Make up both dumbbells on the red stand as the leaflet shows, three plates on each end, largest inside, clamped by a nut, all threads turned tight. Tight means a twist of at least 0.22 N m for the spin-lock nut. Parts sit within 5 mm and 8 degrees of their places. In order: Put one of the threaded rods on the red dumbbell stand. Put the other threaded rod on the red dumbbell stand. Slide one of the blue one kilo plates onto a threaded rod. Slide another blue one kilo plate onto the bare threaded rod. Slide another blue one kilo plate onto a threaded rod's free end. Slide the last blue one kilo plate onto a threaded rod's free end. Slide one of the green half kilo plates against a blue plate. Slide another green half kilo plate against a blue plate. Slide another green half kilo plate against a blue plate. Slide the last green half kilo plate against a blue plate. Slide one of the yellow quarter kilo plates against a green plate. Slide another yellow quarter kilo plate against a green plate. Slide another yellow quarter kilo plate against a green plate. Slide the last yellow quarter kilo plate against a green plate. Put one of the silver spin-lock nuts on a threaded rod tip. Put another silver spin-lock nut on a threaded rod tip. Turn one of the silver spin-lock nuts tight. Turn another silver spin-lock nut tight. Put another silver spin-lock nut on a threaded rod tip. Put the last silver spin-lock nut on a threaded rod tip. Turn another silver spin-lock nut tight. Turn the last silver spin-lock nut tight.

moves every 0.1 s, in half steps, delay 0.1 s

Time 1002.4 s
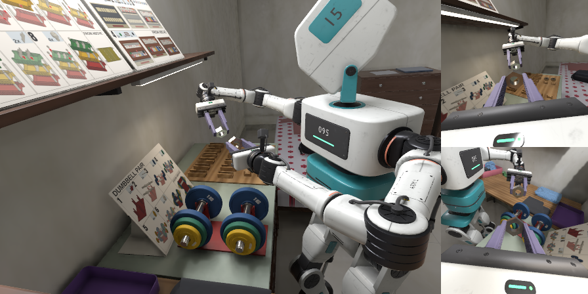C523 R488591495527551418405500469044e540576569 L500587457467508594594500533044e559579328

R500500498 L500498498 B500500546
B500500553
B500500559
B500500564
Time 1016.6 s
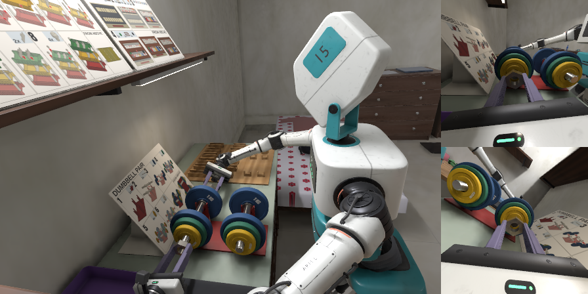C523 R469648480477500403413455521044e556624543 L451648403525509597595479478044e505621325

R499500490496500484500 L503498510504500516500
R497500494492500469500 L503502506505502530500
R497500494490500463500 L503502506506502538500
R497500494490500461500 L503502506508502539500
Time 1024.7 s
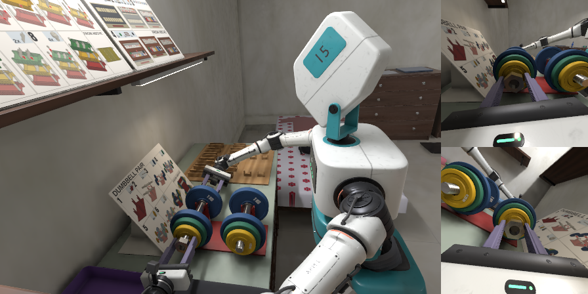C523 R468648473477500403414453520051e555625542 L453648410521509597596477482057e507621322

R498498496492500463500 L500502502508504535500
R498498496481500424500 L500502502516508575500
R498498496475500402500e492480501 L502500502521508596500e504510498
R498498496474500394500 L500500502522508604500
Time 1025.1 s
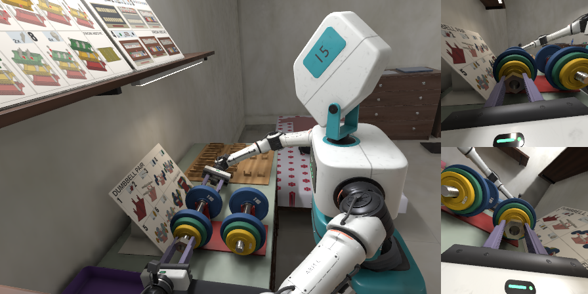C523 R468648473477500403409464521051e554624542 L453648411521509597597489480045e507622323

R498498496477500398500 L500500500521512600500
R498498496478500408500 L502500500518512591500
R498498496486500443500 L502500500510510555500
R498498496496500478500 L502502500500508520500
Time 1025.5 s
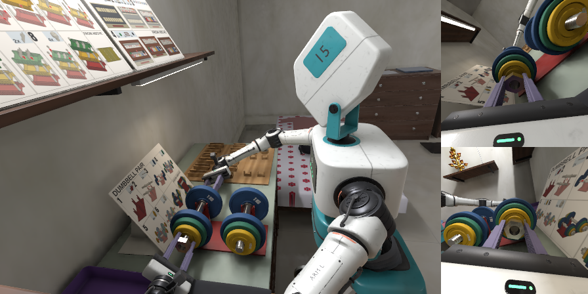C523 R468648473477500403414546520051e553621542 L453648411518507598571568482045e510626322

hold
hold
R498500498500500500510 L500502496494504501512
R500500502500500504506 L499500494493504495500
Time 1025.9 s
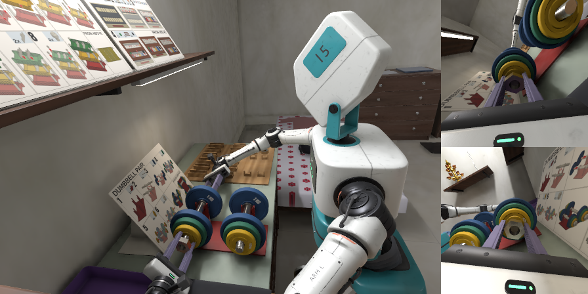C523 R468648473477500403418554519051e553620542 L453648411519507598565574482045e509626322

R500500502507500529500e498498500 L499500494486500461500
R500500502514500557500 L499500494479496424500e490476499
R500500502518500568500 L500500496475494404500
R500500500515500565478 L500500500475492398500
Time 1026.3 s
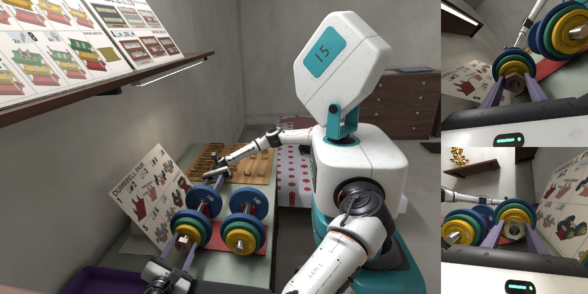C523 R468648473477500403406527522057e553620542 L453648410520508598588542478057e508624322

R500500498508500539500 L500502500477492400500
R500500496503500508500 L500500500482492409478
R500500496493498473500 L502502502488496445500
R500500496486498443500 L500500502497498488500
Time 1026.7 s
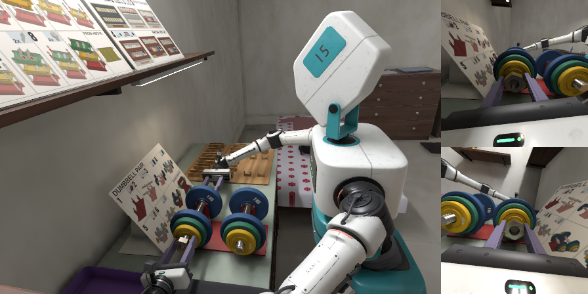C523 R468648473477500403403503523049e554622542 L453648410521509597596477482057e507621323

R500500496484500429500 L500500502508502537500e500500498
R500500496484500431510 L500500502517508577500
R500500498489500457508 L502500502521510596500
R500500500499500492500 L502500502523510602500
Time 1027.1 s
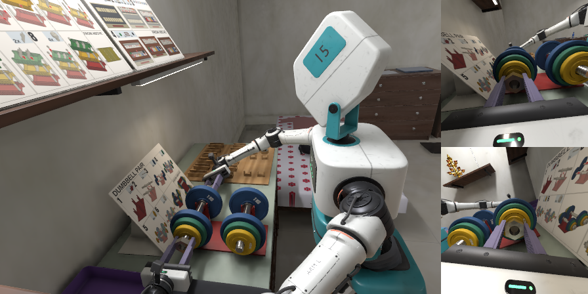C523 R468648473477500403415549520049e553620542 L453648411521509597598499479045e507621322

R500500500510500537500e498502500 L500500500521510600500
R500500500519500576500 L500500500518510591512
R500500500523500596500 L502500498510510555500
R500500502523500602500e506516497 L502500496500508514500e491490509
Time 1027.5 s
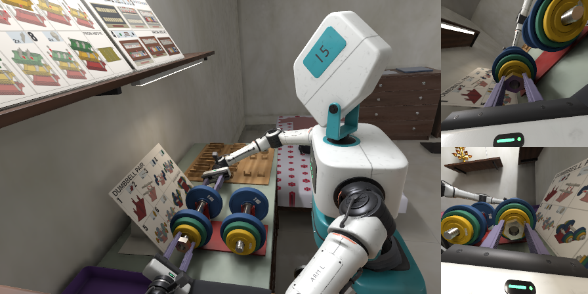C523 R468648473477500403404517523057e553621542 L453648411518507598568572482045e510626322

R500500500523500600500 L501500494488502465500
R500500500522500588478 L500500496479498424500
R500500498512500553500 L500500500477494404500
R500500498501500512500 L502500502479492398500
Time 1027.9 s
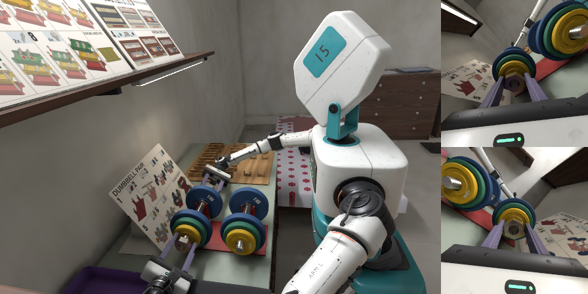C523 R468648473477500403417449520057e555625542 L453648410520509598588542478057e509624322

R500502498492500463500 L502500500479492400500e492482501
R498500498483500423500 L500502500480492410478
R498500498477500404500e490476503 L498500500488494445500
R500500498476498396500 L500500502499500488500
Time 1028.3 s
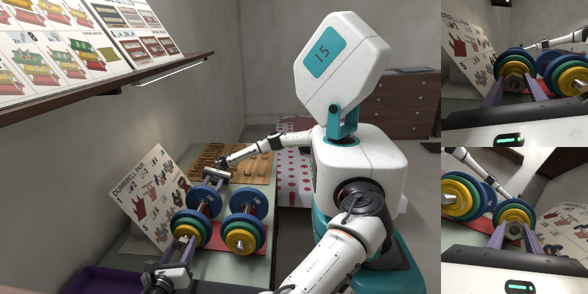C523 R468648473477499403404482523044e555625542 L453648410521509597594472483057e507620322

R500500498477498398500 L500500502508504537500
R500500498480498410513 L502500502517508577500
R500500500488498447500 L502500502521510596500
R502500504499498488500 L500500502521510602500
